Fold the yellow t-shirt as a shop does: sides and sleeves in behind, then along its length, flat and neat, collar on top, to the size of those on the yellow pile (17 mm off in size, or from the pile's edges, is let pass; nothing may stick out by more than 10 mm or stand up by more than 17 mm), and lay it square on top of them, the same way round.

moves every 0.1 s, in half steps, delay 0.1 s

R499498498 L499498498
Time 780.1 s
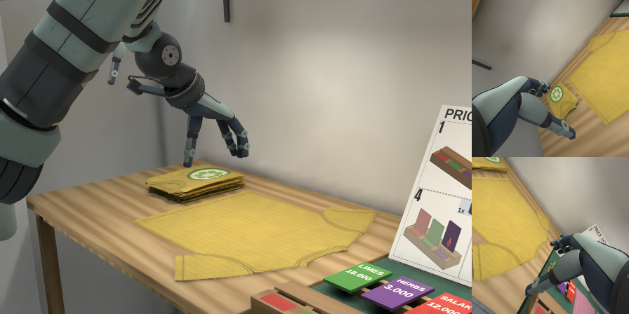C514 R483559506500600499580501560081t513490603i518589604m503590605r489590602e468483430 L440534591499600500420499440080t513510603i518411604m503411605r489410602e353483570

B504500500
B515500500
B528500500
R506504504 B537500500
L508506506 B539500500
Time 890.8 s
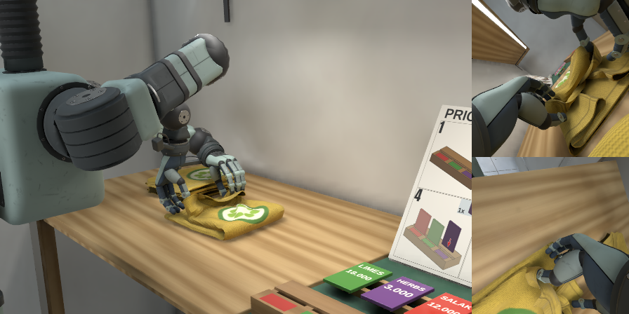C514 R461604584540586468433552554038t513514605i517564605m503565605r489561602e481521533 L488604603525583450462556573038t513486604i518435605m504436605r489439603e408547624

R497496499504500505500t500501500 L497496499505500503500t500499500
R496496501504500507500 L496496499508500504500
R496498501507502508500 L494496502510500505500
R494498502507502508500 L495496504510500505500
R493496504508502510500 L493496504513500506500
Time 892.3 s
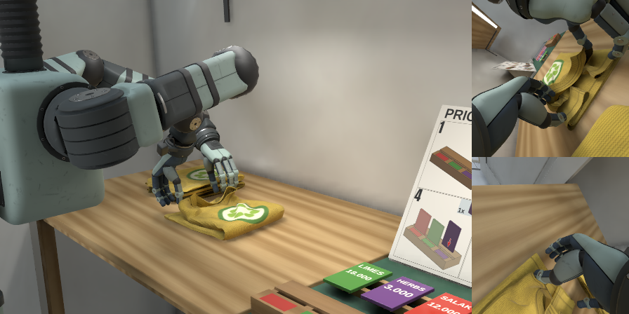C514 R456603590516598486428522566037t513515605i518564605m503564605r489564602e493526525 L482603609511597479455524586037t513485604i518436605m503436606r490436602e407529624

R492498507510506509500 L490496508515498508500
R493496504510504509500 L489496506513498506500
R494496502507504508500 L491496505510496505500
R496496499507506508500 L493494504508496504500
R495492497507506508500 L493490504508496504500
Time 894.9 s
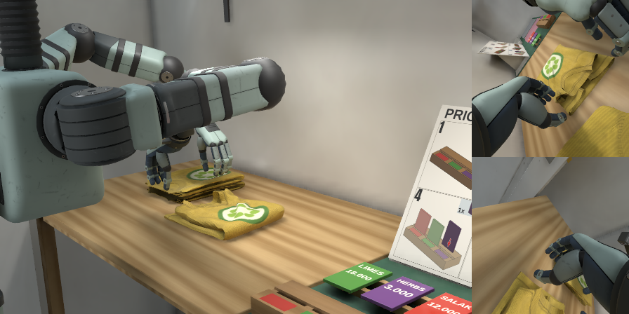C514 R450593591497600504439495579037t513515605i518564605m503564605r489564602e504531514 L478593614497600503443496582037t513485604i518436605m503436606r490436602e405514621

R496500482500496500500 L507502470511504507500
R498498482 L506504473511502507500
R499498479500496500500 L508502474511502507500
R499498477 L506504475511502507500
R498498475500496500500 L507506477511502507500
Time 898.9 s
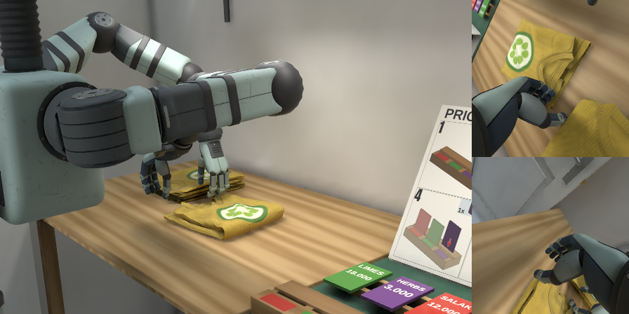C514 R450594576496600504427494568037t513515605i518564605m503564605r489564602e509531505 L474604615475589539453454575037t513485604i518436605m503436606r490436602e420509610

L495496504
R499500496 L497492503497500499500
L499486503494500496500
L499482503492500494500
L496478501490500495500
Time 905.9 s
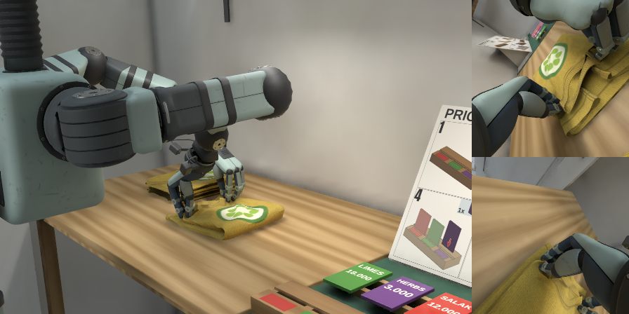C514 R463608583505600495425507565002t511529605i518544606m503544606r489539603e506534512 L487608606504600495437507578000t513469606i518457606m503457606r490462602e410528623

Rt507540476 Lt501481493i499509496m501504497
Lt504467484i497518492m501508495
Lt506456474i496524487m502511492
hold
hold
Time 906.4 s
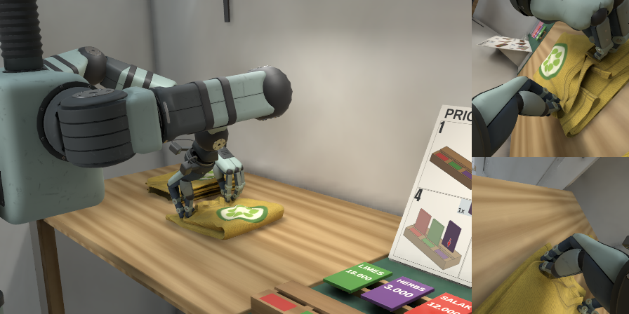C514 R463608583505600495425507565001t512530605i518543606m504544606r489538602e506534512 L487608606504600495437507578000t513465605i519457606m502459605r490462602e410528623

Li496525486
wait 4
R501494496 L501494496
R504488492500502500500 L504488492499498498500
R505482490 L507482489
R506480487500502500500 L506482487497500499500
R508480487 L508480485497500499500
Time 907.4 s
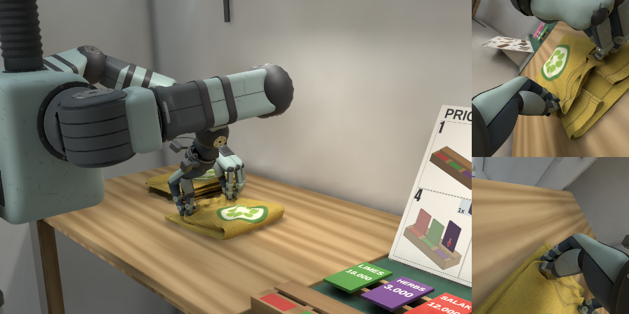C514 R464606582505600495425507566001t512530605i518543606m504544606r489538602e506533510 L488606605505600494437507577000t512464605i518457606m503459605r490462602e409527623

R508480485500502500500 L509478484
R509478484 L509476484499498498500
R511474484500502500500 L511474482
R509474482500502500500e509494482 L511474482497498499500
R511472482 L513474481
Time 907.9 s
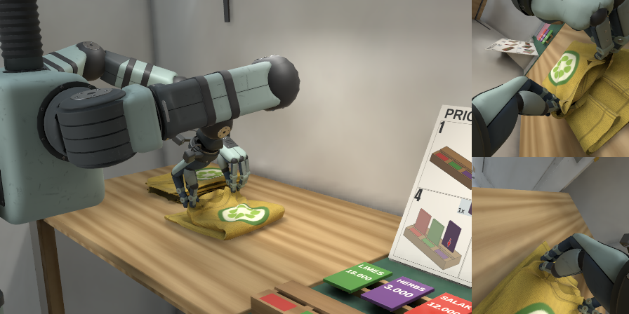C514 R466601578505600495426507567001t512530605i518543606m504544606r489538602e508529506 L491600601506600493436509576000t513464605i518457606m503459605r490462602e410525622

R513472481500502500500 L514472478497500499500
R514470480 L515470476497500497500
R515470476499502498500 L515470476
R517470475 L515470476499498498500
R517468475497500499500 L517468475499498496500
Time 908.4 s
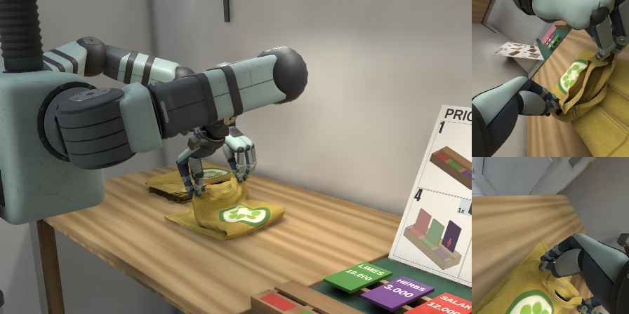C514 R470593573506600495428508569001t511530605i518543606m504544606r489538602e511525500 L495593596508599491436512576000t513464605i518457606m503459605r490462602e411522621

R518468477 L517468475497498497500
R516470478500502500500 L516468478
R516470478 L516470478
R515468476 L516470478500498500500
R515468476500502500500 L516468478499496498500
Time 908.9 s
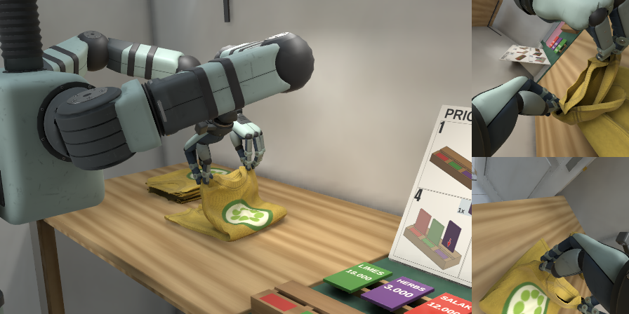C514 R475585567506600494429508569001t511530605i518543606m504544606r489538602e513520492 L500585590509599489435514575000t513464605i518457606m503459605r490462602e414519618

R516470478 L516468478
R514472480e504494480 L514472478
R514474480 L513472481497500499500
R513474481 L513474481
R511474484500502500500 L511474482
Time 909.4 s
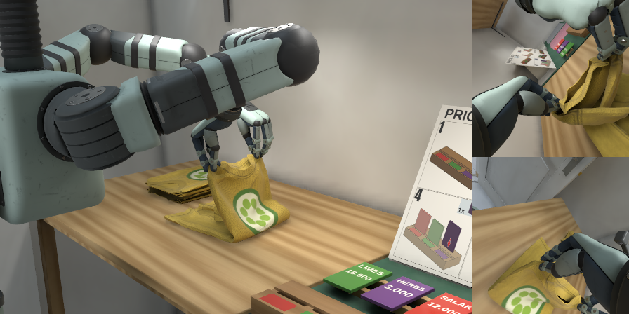C514 R480577562506600494429508570001t511530605i518543606m504544606r489538602e513517485 L504577584511599488434516573000t513464605i518457606m503459605r490462602e416515616

R509474484 L511476484
R509476484 L510478486
R508478485 L508478485499500498500
R506480487499502498500 L506480487
R507482489 L506482487
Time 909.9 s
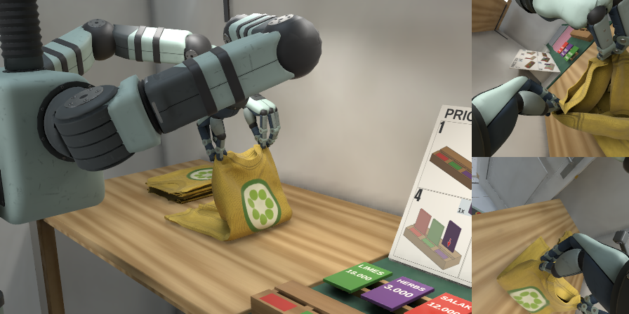C514 R483571558506600494430508571001t511530605i518543606m504544606r489538602e513513480 L508571580511599488434516573000t513464605i518457606m503459605r490462602e419513613

R506484492 L507484489
R504486492 L506486492
hold
R499496496 L497496497
hold
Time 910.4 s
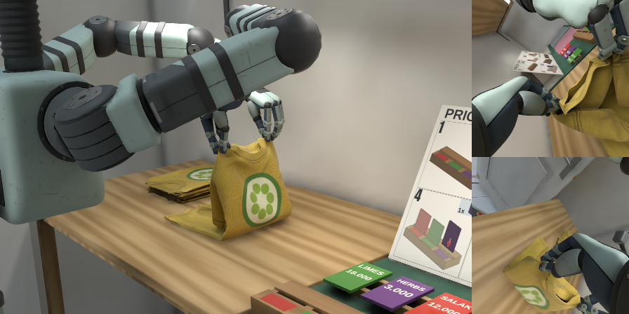C514 R485567556506600494430509571001t511530605i518543606m504544606r489538602e513511477 L510567578511599488434517573000t513464605i518457606m503459605r490462602e420511611

hold
hold
hold
L498500501
L496500501
hold
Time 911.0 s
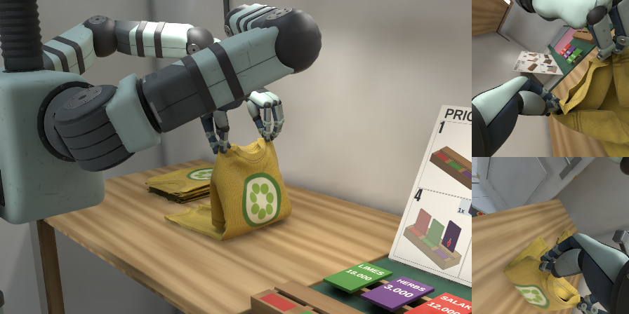C514 R485567555506600494430509571001t511530605i518543606m504544606r489538602e513511477 L510567578511599488434517573000t513464605i518457606m503459605r490462602e420511611

hold
hold
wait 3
R503502495501502502500 L502500493497498499500
R507504489 L506504487
R509506484500502500500 L509506484
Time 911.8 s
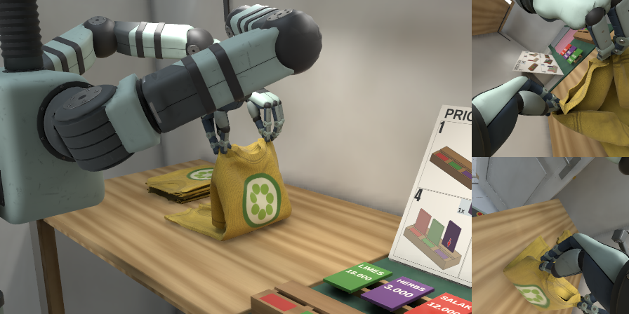C514 R485567555506600494431508572001t511530605i518543606m504544606r489538602e513512477 L510567577512598487433518573000t513464605i518457606m503459605r490462602e420511612

R509506482500502500500 L511506482500498500500
R510508480503504501500 L510508480
R510510480 L510508480499498498500
R512512479503504501500 L512510479499496498500
R514512478503504501500e506522475 L513512477
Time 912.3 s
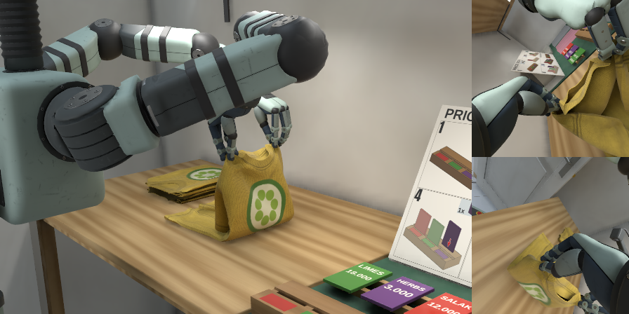C514 R489570550505600495433507574001t511530605i518543606m504544606r489538602e514514471 L514570573513598487432518571000t513464605i518457606m503459605r490462602e424513610

R515514476503504503500 L515512476499496498500
R515514476503504503500m500485492 L514514474
R515516476503504503500 L514516474499496498500
R514516474503506503500 L516516473
R516518473503506503500 L516518473498496501500
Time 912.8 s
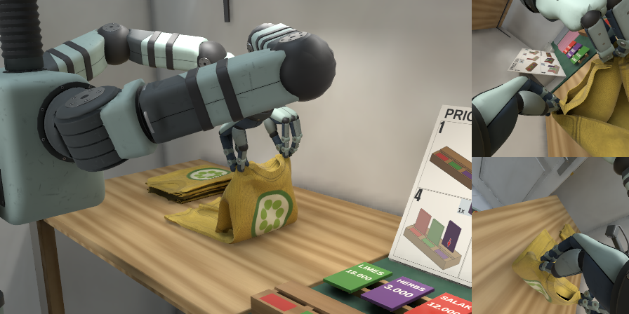C514 R493574544502600498436502577001t511530605i518542606m504544606r489538602e515519462 L518574566514598487430519569000t513464605i518457606m503459605r490462602e428515607

R518522473506506504500 L516522473499496498500e525526485
R516524473506506504500 L518524471499496498500
R516524473506506504500 L516526471499496498500
R518526471506506504500 L516524471499496498500
R516526471508506504500 L516524473499496498500
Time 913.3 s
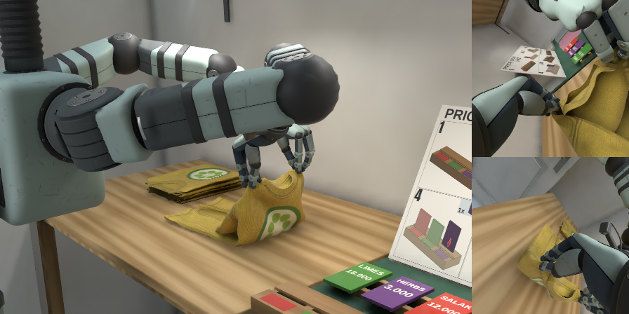C514 R498581536497600503441496580001t511530605i518542606m504544607r489538602e514525451 L524581558515598486428520566000t513464605i518457606m503459605r490462602e434521603

R516526473508506504500 L516526473499496498500
R516528473506506504500 L516528471497496499500
R516528473506506504500 L516528473497496499500
R514528474506506504500 L514528474499496498500
R514528474506506504500 L514528474
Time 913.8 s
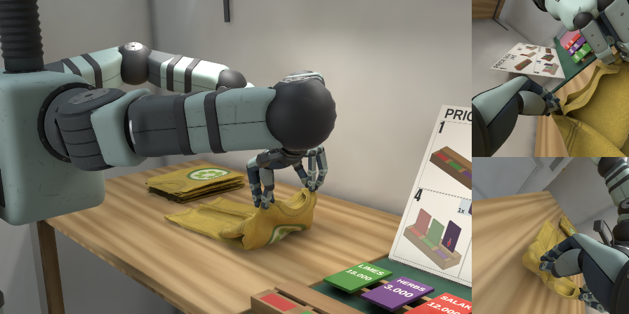C514 R504589529493599510446488583001t511530605i518542606m504544607r489538602e511531441 L529589550516598486426522563000t512464605i518456606m503459605r490462602e440526597

R515528476507506502500 L514528474499496498500
R515528476505506503500 L513528477
R513528477505506503500 L512526479499496498500
R512526479505506503500 L512524479
R510524480505506503500 L510524480499498498500
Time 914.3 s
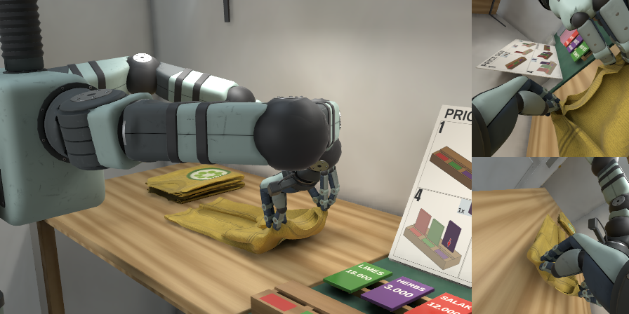C514 R508597523491598516451482585001t511530605i518542606m504544607r489538602e508536433 L534597544518597486424523561000t512464605i518456606m503459605r490462602e444532591

R509522482504506501500 L509524482499498498500
R509522484503506501500 L507524483500496500500
R509522484503504501500 L508520485
R508520485503504501500 L508520485499498498500
R506518487503504501500 L506518487
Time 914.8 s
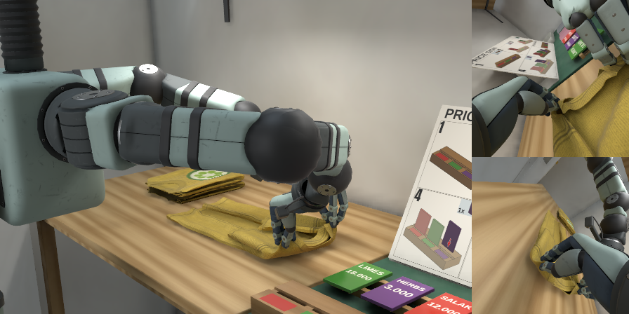C514 R511603518490598520456478587001t511530605i518542606m504544607r489538602e505538429 L537603539518597486423523559000t512464605i519456606m503459605r490462602e448537585

R504518488503504501500 L504516488
R504516488 L503514490
R503512490502502499500 L503512490499498498500
R503506495 L501508496
R499500498500502500500
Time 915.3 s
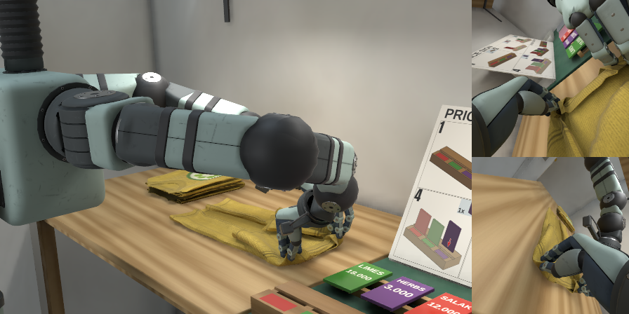C514 R513608515490597522458476588001t511530605i518542606m504544607r489538602e504540427 L539608536519597486422524558000t512464605i519456606m503459605r490462602e449541581

R496498501 L498498501500500500500
hold
hold
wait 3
R497498503
hold
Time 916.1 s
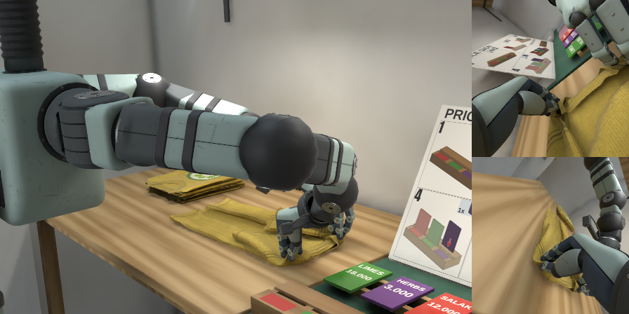C514 R513608515490597522459476588001t511530605i518542606m504544607r489538602e503540427 L539608536519597486422524558000t512464605i519456606m503459605r490462602e449542581

hold
hold
R495500504497500499500 L495500504
R492500507495498497500 L492500507500502500500
R491498510495498497500 L491500510
R491498510492500496500 L491500510
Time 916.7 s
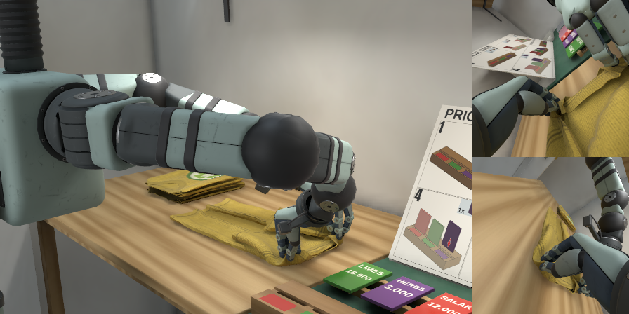C514 R512608516491597520458478588001t511530605i518542606m504544607r489538602e504539428 L539608536519597486423524559000t512464605i519456606m503459605r490462602e449541581

R489500510490500497500 L489502510500502500500
R487500513492498496500 L489502510
R487500513492498494500 L489500510500502500500
R487500513490500495500 L487500513500502500500
R488500515490500495500 L487502513499504498500e492508513
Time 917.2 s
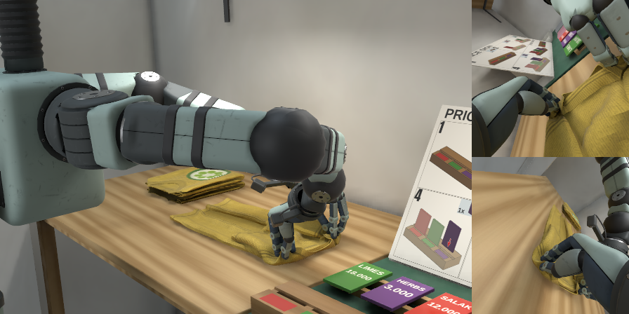C514 R510608519494599513457486589001t511530605i518542606m504544607r489538602e507538431 L537608539519597485423524560000t512464605i519456606m503459605r490462602e448541584

R486500515490498495500e515502525 L487502513e494512515
R486500513490498495500 L487502513500502500500
R487502513490500495500 L487500513
R487502513490500495500 L487500513500502500500
R487500513490498495500 L489500512500504500500
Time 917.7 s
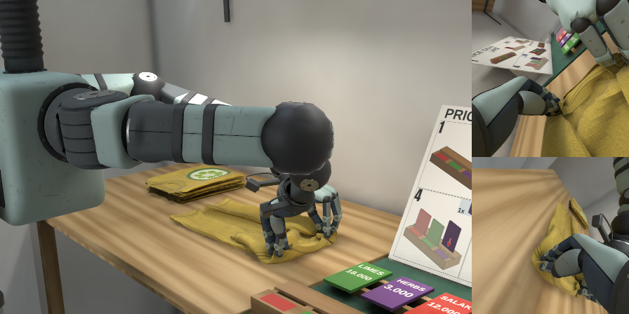C514 R508609522499600503456497590001t511530605i518542606m504544607r489538602e510538437 L534609542519597485425524562000t512464605i519456606m503459605r490462602e446541589

R489500512492498496500 L489500510
R489500510492500496500 L491500510
R488500508492500496500 L492502509
R492500507495498497500 L492502507500502500500
Ri497477487
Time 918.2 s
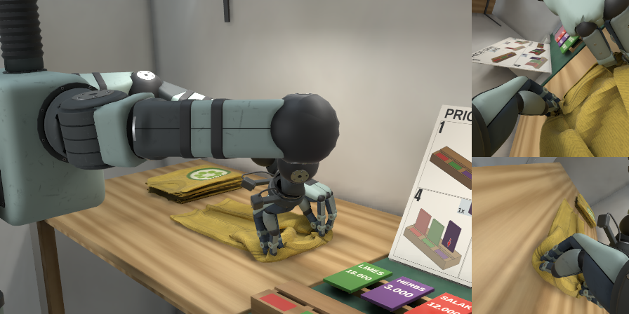C514 R505609525502600495455506589000t511530605i518542606m504544607r489538602e513536443 L532609545518597484426524563000t512464605i519456606m503458605r490462602e444541591

R496500501
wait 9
Lt506462476
hold
hold
R499496498499500498500 L499496498
R503494495497500499500 L503494495
R504494492 L504494492500498500500
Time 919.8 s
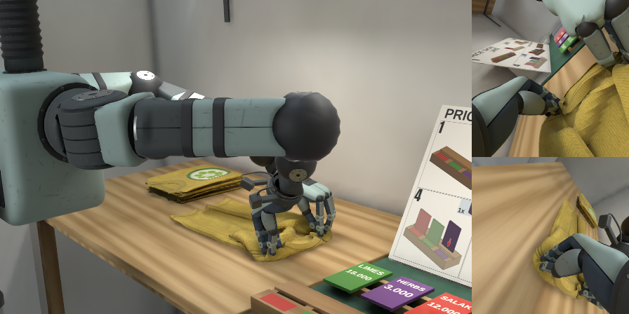C514 R505609525503600494454507589000t511530605i518542606m504544607r489538602e513536444 L532609545518597484427524564000t512463605i519456606m502458605r490462602e444541592

R505494490 L505494490
R506494487497500499500 L507492489500498500500
R508492487 L508492487
R508494487497500499500 L508494487501496497500
R508494487 L508494487
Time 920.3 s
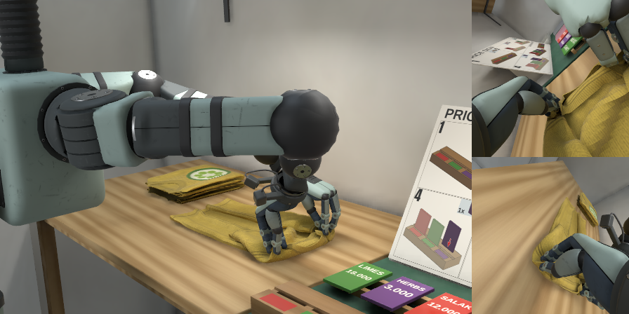C514 R507608522504600492454508588000t511530605i518542606m504544607r489538602e512535442 L534608542518597484426524562000t512463605i519456606m502458605r490462602e446541589

R508496487497500499500 L508496487500498500500
R508498487497502497500 L508498485498498501500
R508500487 L508500485
R508500487 L508500487499498498500
R508502487497502499500 L506502487499496498500
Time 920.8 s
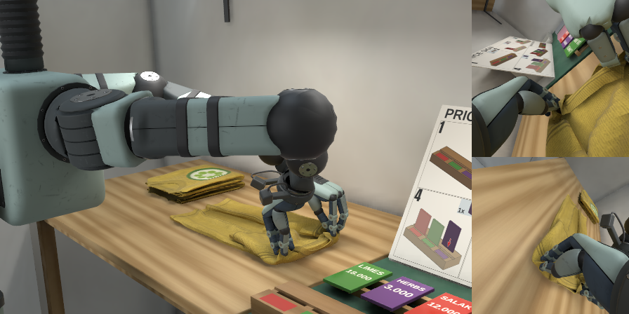C514 R510607518505599490455511589000t511530605i518542605m504544607r489538602e511534440 L537607539519597485424524561000t512463605i519456606m502458605r490462602e448541584

R506502487 L507502489499496498500
R505502490497502499500 L507502489499498496500
R505504490497502499500 L505504490
R505504490497502499500 L504504492497498499500
R504504492 L502506493497498499500
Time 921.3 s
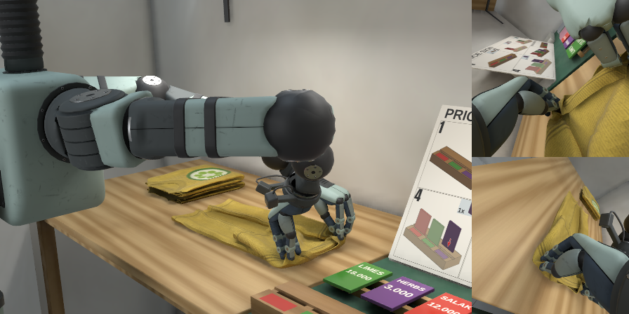C514 R513608515506599488457513589000t511530605i518542605m504544607r489538602e510534438 L540608535521597484423526559000t512463605i519456606m502458605r490462602e449543581

R501502496499502498500
hold
hold
hold
hold
Rt507536480i497480490m500488493r500502500 L498498501499498498500t505466480i497522489m502509495r500498501
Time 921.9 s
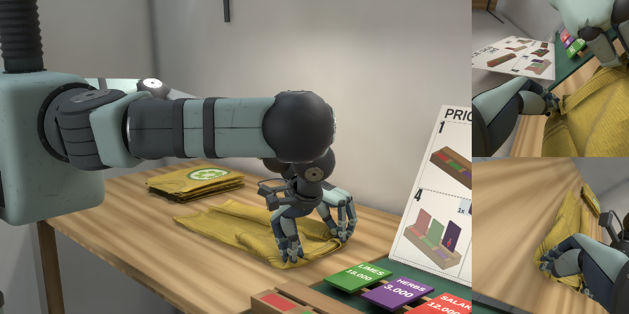C514 R513609514506599488458514590000t510530605i518542605m504544607r489538602e510535438 L540609534521596483423527558000t512463605i519456606m502458605r490462602e449544580

R500498500498500501500t504518492i499496497m499500497r500507500 Lt503486492i498507496m501497498r499493501
Rt502495499i500515501m499512500r500521501 L497498499499498498500t501512499i499488499m500486500r498479501
R497498499497500499500t502486500i499518501m498515499r500519500 L497498499499498498500t500521500i499483499m499481500r499478500
R497498499497500497500t502482500i499519499m499515499r500518500 L497498499499498498500t500525500i499483498m499482500r500485499
Rm500511499r501509499 L497496499499496498500i500488499m500489500r502492499
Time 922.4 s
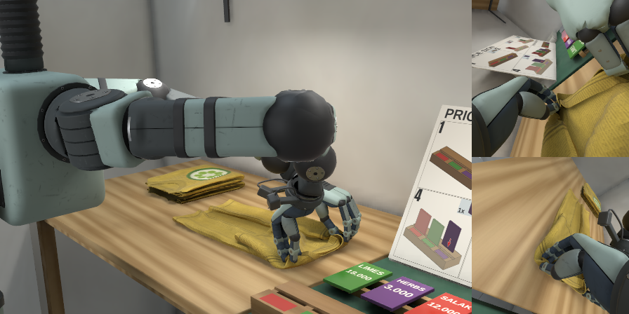C514 R514609514506599486458515589013t512528604i518553606m504553606r489554603e510534438 L541609534523596484422528556009t513469604i518447605m503447605r488446603e449544580

R497496499497500499500t500494500i500505499m500506500 L499496496t499507500i500496500m500496500r501496499
R499496498496500499500t500499500m500502500 L499496496499496498500t500501500
R501498496495500497500t500502500i501499500r500501500 L501496496499496498500t500498501m500501500
R502498493494500496500i500499500 L503496495497496497500i500501500
R502496493492500496500i500499500 L503496490497496497500
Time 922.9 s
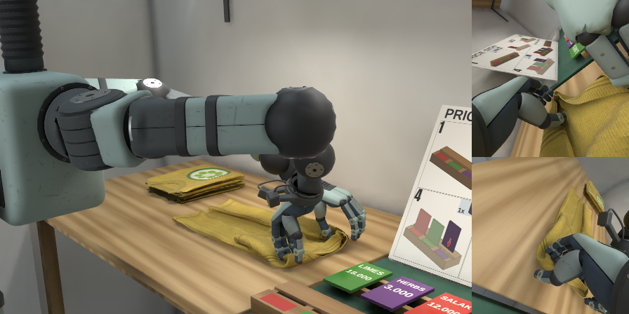C514 R514608513508598483458519589036t513515604i518563605m503563605r490563602e511534439 L541608534525596484421529554036t513485604i518437605m503437605r489437602e449544580

R503498490493500498500 L503496490499494496500
R505498490495500497500 L503496490499494498500
R503498490494500496500 L503498490499494498500
R503498490492500496500 L504496492499494498500
R504496492493500498500 L504496492499494498500
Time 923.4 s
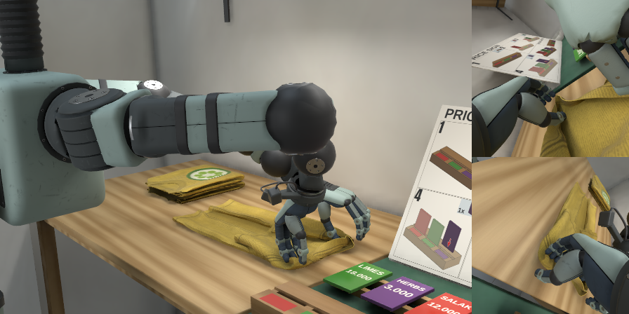C514 R516608510511597477459525588034t513516604i518563605m503563605r490563602e511532440 L543608531528595484419532549034t513484605i518437605m503437605r489437602e450545579

R504496492495500497500 L504496492499494498500
R504496492494500496500 L503496490497494499500
R502496493494500496500e503502503 L501494491499494498500
R500496494495500497500e503506503 L500494494499496498500
R499494496 L499492496499496498500
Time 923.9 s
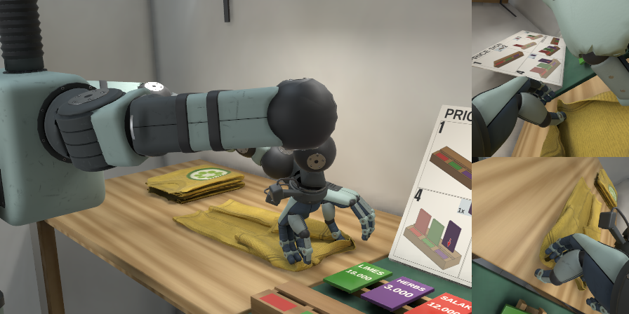C514 R518607508514595472460531586034t513516604i518563605m503563605r490563602e512532441 L545607529530594484417533544034t513484605i518437605m503437605r489437602e450546576

R497490499 L497490499500496500500
R496484501 L494482502501496502500
R494476500503500501500 L493474504501496504500e503486501
R492466503505500503500 L490468508504498507500e499478503
R491458503508500504500 L487462511505498509500e497470505
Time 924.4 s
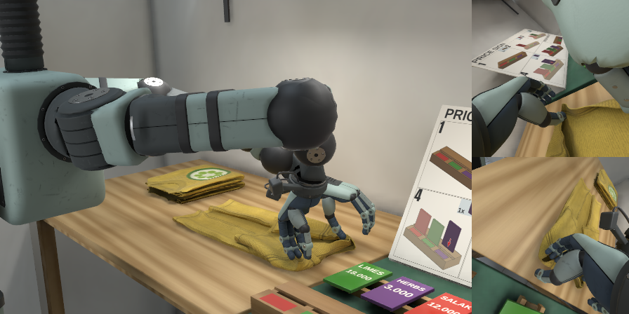C514 R518604507513595472460531586034t513516604i518563605m503563605r490563602e511531441 L545604529529595486415532541034t513484605i518437605m503437605r489437602e450543577

R489456504508500504500 L485456511505498509500
R487456506508500504500 L485456511503498509500
R491470505505500503500 L490470508
L495488504501500502500
R498498501 L496498501
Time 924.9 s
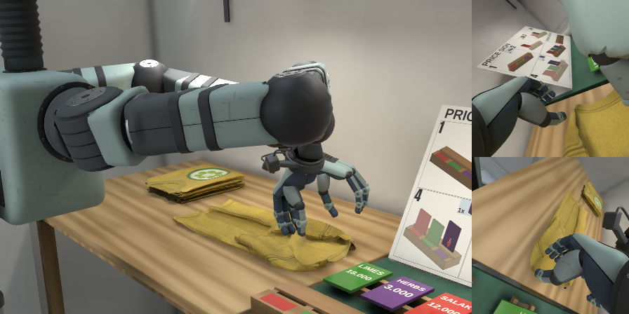C514 R516594509510597478459524588034t513516604i518563605m503563605r490563602e509529437 L542594531522597490412525541034t513484605i518437605m503437605r489437602e450534579

hold
L494498502
L484494510501500502500
L473488520501498504500
L465486527
